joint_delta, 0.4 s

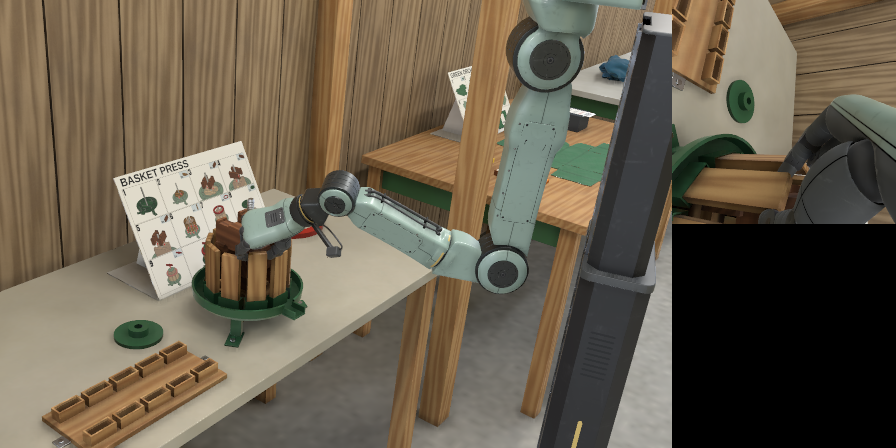R joints -17 -4 120 -17 -66 -34, 576 64 197, 39 -51 -77, 80 60 1, 20, tips 20 29 148, 20 83 150, 8 54 76, -13 52 68. Torso joints 748. Base. Camera -31 1373 930, 29 -86 -41, -93 -35 8

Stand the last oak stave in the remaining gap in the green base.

R501495484498521506485t501512497i502487497m500500500r500500500 B500500500
